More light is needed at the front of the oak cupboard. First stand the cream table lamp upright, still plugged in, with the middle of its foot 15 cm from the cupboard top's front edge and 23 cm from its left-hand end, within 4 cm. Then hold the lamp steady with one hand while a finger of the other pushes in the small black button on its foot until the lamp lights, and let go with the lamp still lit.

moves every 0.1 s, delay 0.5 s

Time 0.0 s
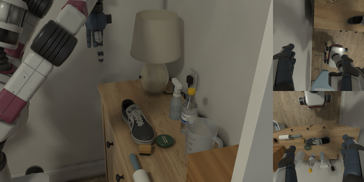C529 R464604514499600500473500596126t500425645i523574647m500574647r477574647e446571440 L431591605500600500527500404126t500576645i523426647m500426647r477426647e407564535

hold
Rt500507503i500496502m500496502r500496502
Rt500532510i500481507m500481507r500481507
Rt500566508i500458510m500458510r500458510
Rt500592493i500447507m500447507r500447507
Rt500591475i500452502m500452502r500452502
Ri500470499m500470499r500470499
Rt500529484i500493500m500493500r500493500
Rt500512493i500497499m500490499r500497499
Rt500507494i500495491m500476490r500495491
Rt500491500i500491474m500473473r500491474
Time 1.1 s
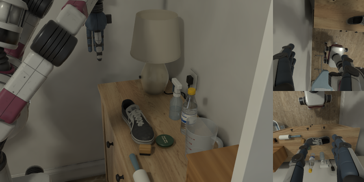C529 R464604514499600500473500596021t500491654i523531657m500531657r477531657e446571440 L431591605500600500527500404126t500576645i523426647m500426647r477426647e407564535

Rt500485500i500499459m500481457r500499459
Rt500482500i500506465m500487459r500506465
Rt500482502i500509478m500487468r500509478
Rt500492500i500504491m500497483r500504491
Rt500495499i500503497r500503497
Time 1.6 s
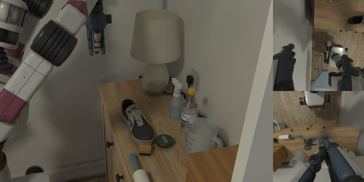C529 R464604514499600500473500596000t500518645i523510654m500528657r477510654e446571440 L431591605500600500527500404126t500576645i523426647m500426647r477426647e407564535

Rt500498500i500502499m500500496r500502499
R499507505503503502500i500502499m500499498r500502499 L505507502499503498500
R498518512507507506500 L514517504496507494500
R497532520512511511500t500501500 L525530507494511489500
R495544527516515515500t500501500 L533540509492515484500
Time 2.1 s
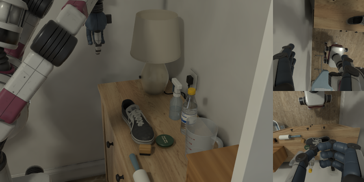C529 R464604514499600500473500596000t500501645i523509610m500513613r477509610e446571440 L431591605500600500527500404126t500576645i523426647m500426647r477426647e407564535

R495549529519518517500m500499499 L537546509491517481500
R494549530521519518500e530532476 L538548509491516479500e503503524
R495548528522519519500e530537475 L538550507491513478500e512510523
R496547526522519520500e528539476 L539551505492510476500e520517520
R497545524522518519500e525540478 L538552504493506474500e520518519
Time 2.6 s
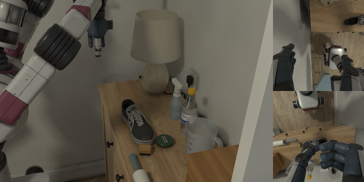C529 R463611519492599510483489598000t500499645i523511608m500512609r477511608e449574438 L436598606508600494517493402126t500576645i523426647m500426647r477426647e407564537

R496542522522518519500e522543480 L536553503494502473500e520521518
R497540520521518519500 L534554502495499473500e519522519
R498538518521519519500 L534555502497497473500e516522523
R499534517521520518500 L533555504499496473500e514524528
R499530516520521518500 L531555506502496474500e514529533
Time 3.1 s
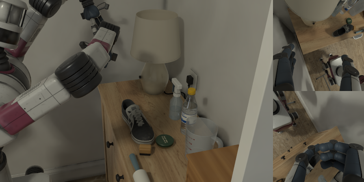C529 R460637535472582550524456586000t500499644i523511608m500512608r477511608e464590427 L457624609539588472485476404126t500576645i523426647m500426647r477426647e412568549

R499529514519521518500 L530556510505496477500e514536536
R500525513518522518500 L530555514507498481500e512540537
R499520512516524517500e504529515 L524545513508499485500e509538533
R498516511514525517500e502528522 L517532511507499489500e506531523
R499515510512526517500e501532526 L510519507504499493500e504521512
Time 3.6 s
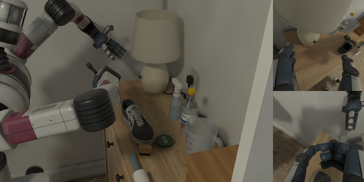C529 R459658547475542587570445546000t500500644i523511608m500512608r477511608e474617419 L478654610578553467473481406126t500576645i523426647m500426647r477426647e423583565

R501513510511527517500
R500510509510527517500
R499507509509526516500
R500505508508522514500
R500503506506517510500
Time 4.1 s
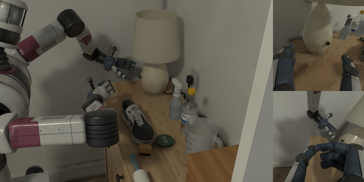C529 R459668554504514599593462502000t500500644i523511608m500512608r477511608e476630425 L491676616590533473472498404126t500576645i523426647m500426647r477426647e427599578

R500501503504511506500
R500500502 L500500500
hold
hold
hold
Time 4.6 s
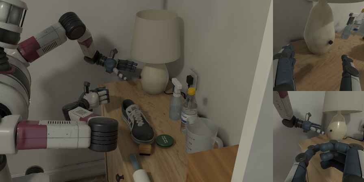C529 R460673558545505589589494455000t500500644i523511608m500512608r477511608e474648441 L492678617591531474473500404126t500576645i523426647m500426647r477426647e428601579

Lt500502499i500498499m500498499r500498499
Lt500510494i500490495m500490495r500490495
Lt500519487i500480489m500480489r500480489
Lt500524482i500478486m500478486r500478486
Lt500519484i500481486m500481486r500481486
hold
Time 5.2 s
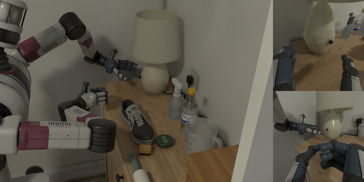C529 R460674559553504585585500447000t500500644i523511608m500512608r477511608e472652445 L492678617591531474473500404126t500576645i523426647m500426647r477426647e428601579

hold
hold
L502501500t500501500i500501501m500501501r500501501
L511505498500502498500t500500501
L521509497499504496500t500495504i500503502m500503502r500503502
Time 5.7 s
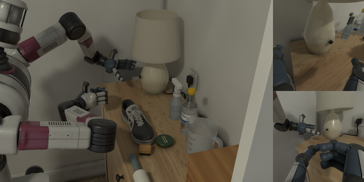C529 R460674559553504585585500447000t500500644i523511608m500512608r477511608e472652445 L492678617591531474473500404126t500598629i523402632m500402632r477402632e428601579

L530514496498506495500t500495505i500505503m500505503r500505503
L535516495498507494500t500494505i500503502m500503502r500503502
L535514494498506494500t500498502i500502501m500502501r500502501e507536507
L533510493498505495500t500495504i500505502m500505502r500505502
L530506491499504496500
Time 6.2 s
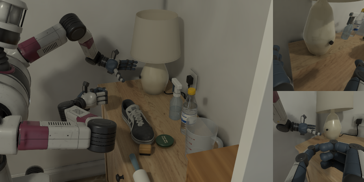C529 R460674559553504585585500447000t500500644i523511608m500511608r477511608e472652445 L495679616591530472471500404126t500602626i523400630m500400630r477400630e428603580

L526504491499503496500t500496504i500505503m500505503r500505503
L522503492499502497500t500496503i500505504m500505504r500505504
L518503494499501498500t500495504
L511501496t500493505i500503502m500503502r500503502
Lt500484509i500507504m500507504r500507504
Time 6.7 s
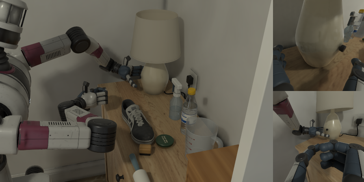C529 R460674559553504585585500447000t500500644i523511608m500511608r477511608e472652445 L514686612590519460459500409126t500595632i523408634m500408634r477408634e432622584

Lt500497501i500502501m500502501r500502501
Lt500498501i500502502m500502502r500502502
Lt500494505i500509506m500509506r500509506
Lt500494505i500510507m500510507r500510507
Lt500490505i500512506m500512506r500512506
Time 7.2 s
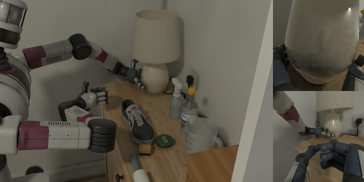C529 R460674559553504585585500447000t500500644i523511608m500511608r477511608e472652445 L522687609589516458457500410126t500588637i523413638m500413638r477413638e432628584

Lt500497501i500500499m500513503r500513503
L500500500500501500500t500501499m500513501r500513501
L500500500i500499499m500500501r500512500
Lt500496502i500502501m500504502r500500501
Lt500480507i500509504m500511503r500505502
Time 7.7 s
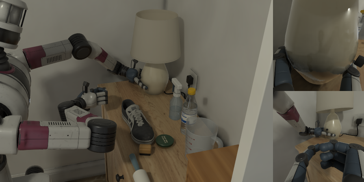C529 R460674559553504585585500447000t500500644i523511608m500512608r477511608e472652445 L522687609589516458457500410126t500580643i523420644m500424646r477424646e432628584

Lt500467510i500516506m500519504r500513504
Lt500464509i500517506m500522505r500518504
Lt500461508i500521507m500527503r500522502
Lt500462508
hold
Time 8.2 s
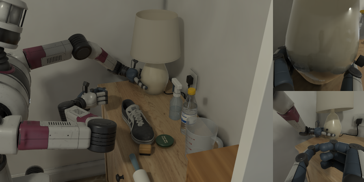C529 R460674559553504585585500447000t500500644i523511608m500512608r477511608e472652445 L522687609589516457457500410126t500579643i523422643m500429646r477433647e432628585

Lm500526504
L500498500
L500492500499500498500
L499484499498500495500
L494478494498500494500e501484495
L487477487498500495500e501477491
L480484479
L475493476
L473498473i500519506m500528504r500523503
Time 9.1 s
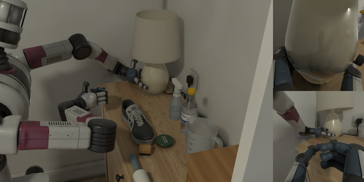C529 R460674559553504585585500447000t500500644i523511608m500511608r477511608e472652445 L521687609589515457456500410126t500577644i523423644m500429646r477434647e432628585

L473498473
L473497473e502485488
L473498473
L473499473
L474499474
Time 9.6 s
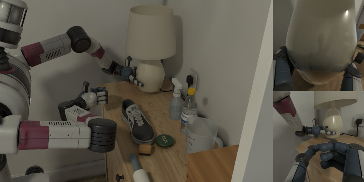C529 R460674559553504585585500447000t500500644i523511608m500511608r477511608e472652445 L514680602590509457457500410126t500577644i523423644m500429646r477434646e432616581

L477501477
L481505481499501499500e503502495
L489509489
L495511496t500463508i500518506
L499508499500501501500
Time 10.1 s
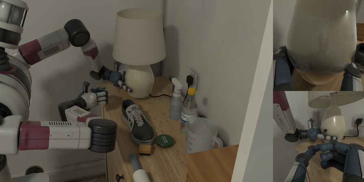C529 R460674559553504585585500447000t500500644i523511608m500511608r477511608e472652445 L500681588590509458457500410126t500577644i523423644m500429646r477434646e433607574

L499504500501501502500
L499501499501500502500
L498501499501500502500
L499501500
L499501499501500502500t500464508i500517506m500529504r500524503
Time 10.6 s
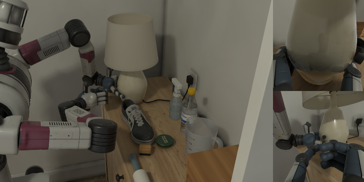C529 R460674559553504585585500447000t500500644i523511608m500512608r477511608e472652445 L492685581590508457457500410126t500577644i523423644m500429646r477434646e434608572

hold
L499501499
hold
hold
R502501504500503499500
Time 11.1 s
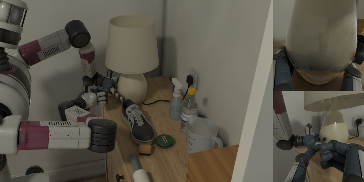C529 R460674559553504585585500447000t500500644i523511608m500512608r477511608e472652445 L492687581590512457457500410126t500577644i523423644m500429646r477434646e434608572

R504503510501507499500
R504504516502511499500
R506505518502513499500 L499501500
R510505518502513499500 Lt500465508i500516506m500530504
R514503516501511498500
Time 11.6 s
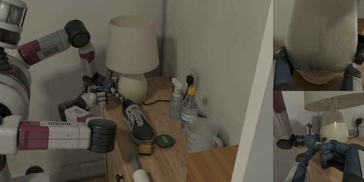C529 R460674559555504584584500445000t500500644i523511608m500512608r477511608e472653447 L492687581590514458457500410126t500576644i523423644m500429646r477434647e434608571

R515501512500506499500
R514500507500502500500
R509499503
hold
hold
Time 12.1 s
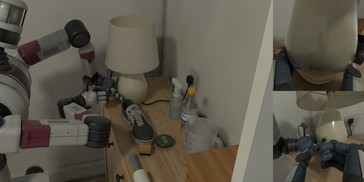C529 R465677567570501572572500430000t500500644i523511608m500511608r477511608e466658458 L492687581590514458457500410126t500577644i523422644m500429646r477434647e434608571

hold
hold
Lt500466508i500515505m500531504r500525503
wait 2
R501499500
R503499500
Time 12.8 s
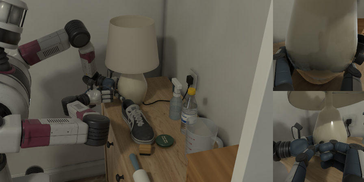C529 R469677570572500569569500428000t500500644i523511608m500512608r477511608e465659461 L492687581590514458457500410126t500577644i523423644m500429646r477435647e434608572

R504499501
R504500501
R503500501
R503500501
R503499501
R504499501 Lt500467508i500514505m500532504r500526503
R505500501t500501501
R505500501
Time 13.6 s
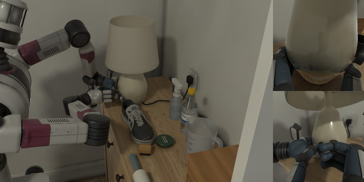C529 R471677570572500569569500428000t500500644i523511608m500511608r477511608e465658461 L492687581590514458457500410126t500577644i523423644m500429646r477435647e434607571

R500500500 L500498500500500500500
hold
hold
hold
hold
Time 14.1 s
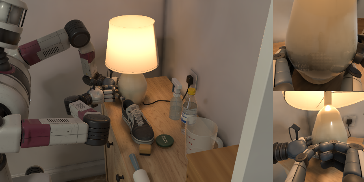C529 R472677571572500570570500428000t500500645i523511608m500512608r477511608e465658461 L492687581590514458457500410126t500577644i523423644m500429646r477435647e434607571

Li500513505m500533505
Rt500499500
R494500497
R485500494 L499501500t500473507i500511504m500526504r500523503
R478499488500496500500 Lt500489504i500504502m500512503r500509502
R476497483499491501500 Lt500501500i500499500m500499500r500499500
R481495479498488501500 Lt500501500i500498499m500498500r500498500
R484494479498487501500 L498500500t500502499i500497498m500497500r500497500
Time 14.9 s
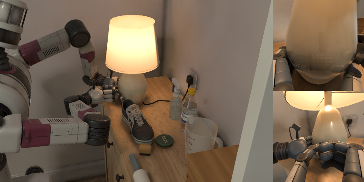C529 R472677571572500570570500428000t500501645i523511608m500511608r477511608e465658461 L492687581590514458458500409126t500577644i523422644m500429646r477435647e434607571

R489494482499488501500 Lt500503499i500497497m500497500r500497500
R492496487499491501500 L498500501t500508495i500489492m500489495r500485495
R496498493 L492499503501500501500t500511492i500485490m500485491r500480491
L483498506501500502500i500490493m500488492
R499500500500499500500 L474496510501499502500t500506496i500498498
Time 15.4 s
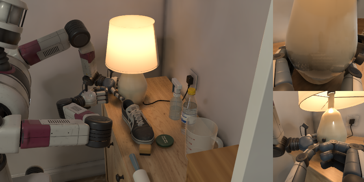C529 R461675563562502578578500438000t500500645i523511608m500511608r477511608e470655452 L492687581590513458457500409126t500580643i523420643m500427645r477432646e434607572

L467495513501499502500i500503502e494492507
L462491514501498502500i500503503r500499499e489488512
L460489515501498502500e480483522
R500499500 L465490514e477481525
L473493510500499501500t500499500e478486523
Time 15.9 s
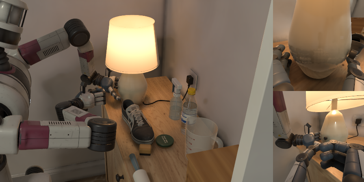C529 R458674558554504584584500446000t500500645i523511608m500511608r477511608e472652446 L487687583589516458458500409126t500589636i523407634m500412638r477413639e432605573

L485497505i500501500e485491515
L495498502
hold
hold
hold
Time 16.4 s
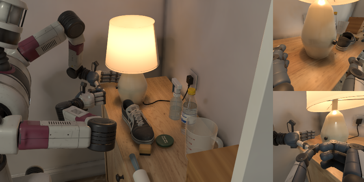C529 R457674558553504585585500447000t500500645i523511608m500511608r477511608e472652446 L468682590590519462461500408126t500591635i523410637m500411637r477411637e423598583

hold
hold
hold
L500500500
hold
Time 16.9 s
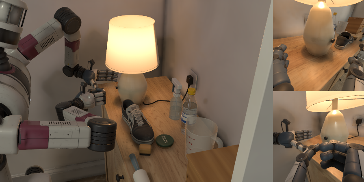C529 R458674558553504585585500447000t500500645i523511608m500511608r477511608e472652446 L465682591590519462461500408126t500590635i523411637m500411637r477411637e422597585

hold
hold
hold
hold
hold
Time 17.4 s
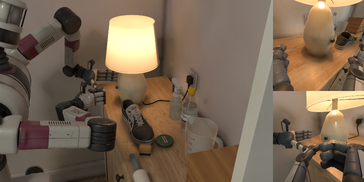C529 R458674558553504585585500447000t500500645i523511608m500511608r477511608e472652446 L465682591590519462461500408126t500590635i523411637m500411637r477411637e422597585

hold
hold
hold
hold
hold
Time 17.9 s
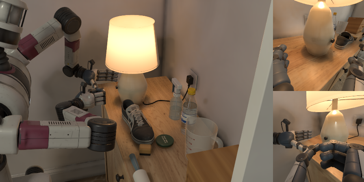C529 R458674558553504585585500447000t500500645i523511608m500511608r477511608e472652446 L465682591590519462461500408126t500590635i523411637m500411637r477411637e422597585

hold
hold
hold
hold
hold
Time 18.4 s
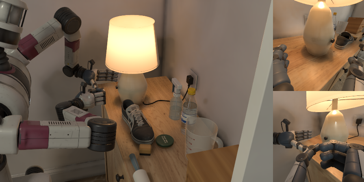C529 R458674558553504585585500447000t500500645i523511608m500511608r477511608e472652446 L465682591590519462461500408126t500590635i523411637m500411637r477411637e422597585

done
